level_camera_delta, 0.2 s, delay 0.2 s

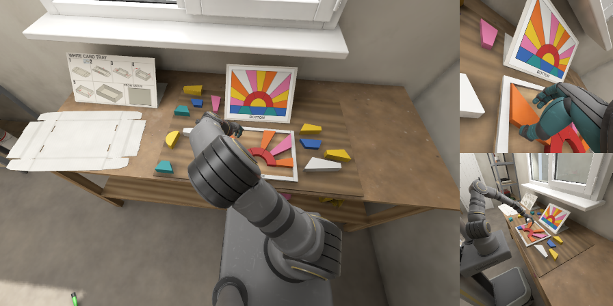R 8 638 448, 0 100 0, 73 0 69, 45, tips 13 10 104, 18 68 105, 3 68 105. Base. Camera 691, 0 86 51, 100 0 0

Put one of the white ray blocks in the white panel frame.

R414471529500448500501t500500500i500500500m500500500 B500500500
